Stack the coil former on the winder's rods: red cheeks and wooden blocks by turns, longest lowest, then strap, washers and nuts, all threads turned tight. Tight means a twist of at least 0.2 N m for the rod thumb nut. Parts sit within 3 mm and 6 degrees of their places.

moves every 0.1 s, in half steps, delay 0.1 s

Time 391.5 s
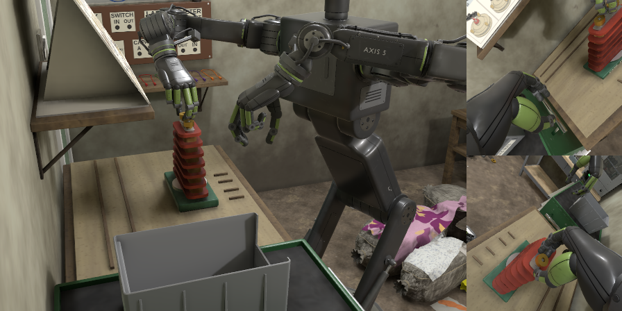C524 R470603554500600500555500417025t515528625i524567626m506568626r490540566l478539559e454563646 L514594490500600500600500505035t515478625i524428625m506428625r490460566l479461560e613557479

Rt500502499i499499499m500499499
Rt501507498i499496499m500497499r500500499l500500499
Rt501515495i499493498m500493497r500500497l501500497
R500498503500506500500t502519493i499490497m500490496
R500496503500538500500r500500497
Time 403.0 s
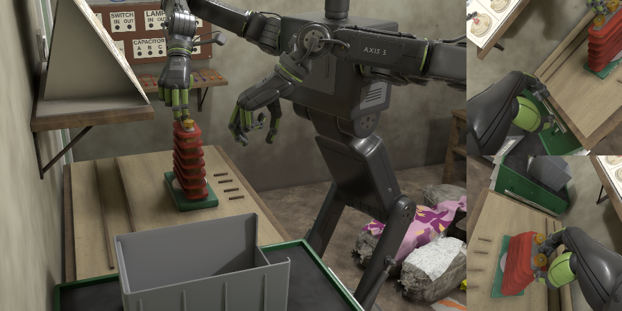C524 R470603553500600500506500400031t515524624i524570626m507570625r490540566l479539560e457551652 L514594490500600500600500505035t515478625i524428625m506428625r490460566l479461560e613557479

R500500503500410500500
R503498503499436499500
R506498503500472500500
hold
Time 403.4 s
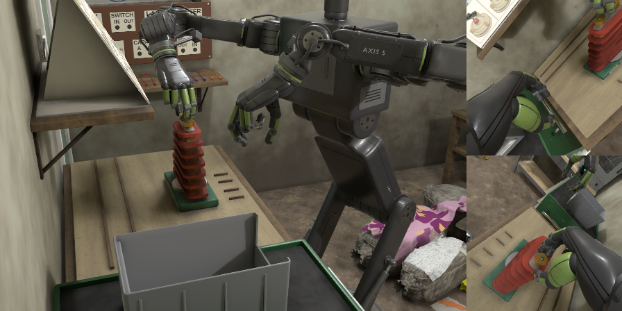C524 R469603553501600500554499416031t515524624i524570626m506569625r490540566l479539560e454562646 L513594490500600500600500505035t515478625i524428625m506428625r490460566l479461560e613557479

hold
hold
R499500501
Rt500504500i500494500m500496501
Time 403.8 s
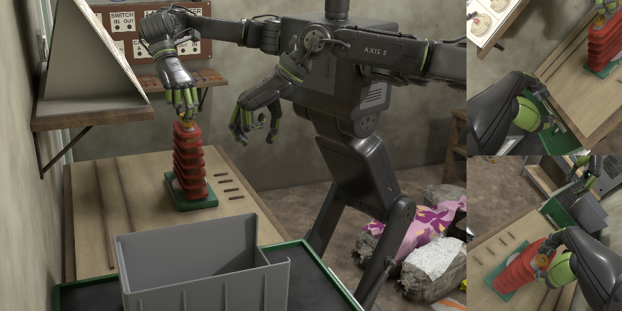C524 R470603554500600500555500417031t515524624i524570626m506569625r490540566l479539560e454562646 L514594490500600500600500505035t515478625i524428625m506428625r490460566l479461560e613557479

Rm500496500
Rt500504500i500494500m500495500
Rt500504500i500499499m500499499
Rt500504500
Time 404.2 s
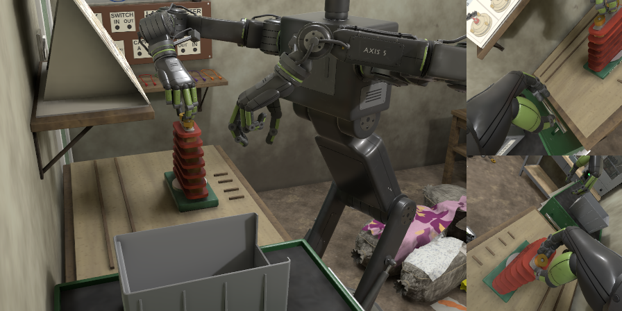C524 R470603553500600500555500417023t515528624i524566626m507566626r490540566l479539560e454562646 L514594490500600500600500505035t515478625i524428625m506428625r490460566l479461560e613557479

Rt500501500i499498500m500499500
Rt501505498i499494499m499496499r500500499l500500499
Rt501512496i498490498m499492498r500500497l500500497
Rt502519494i498487496m499489496
Rr500500497l501500497
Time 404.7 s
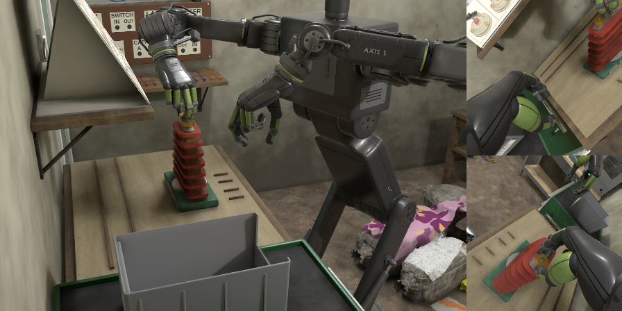C524 R470603553500600500555500417018t515532623i524565626m506565625r490540564l479539557e454562646 L514594490500600500600500505035t515478625i524428625m506428625r490460566l479461560e613557479

R499498504500514500500t502518494i498488496m500490496r500500497l501501498
R500498503500548500500l501501498
R500498503499576501500r500500497l500500498
R500496503499586501500l500500498e511454526
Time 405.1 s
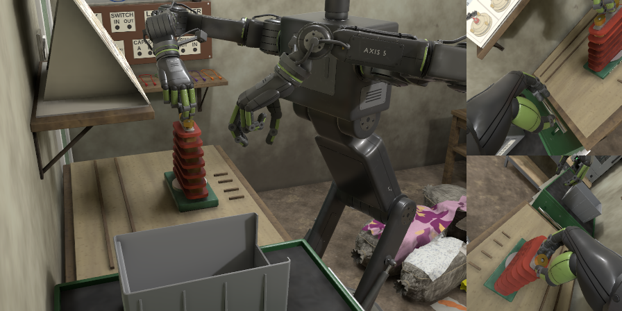C524 R470603553500600501527501404017t515532624i524565625m506565625r490540561l479540555e455559650 L514594490500600500600500505035t515478625i524428625m506428625r490460566l479461560e613557479

R499496501499586501500r500501497l500500498
R499496501499586501500
R499496501499586501500r500501498l500501498e511452475
R499496501499588501500
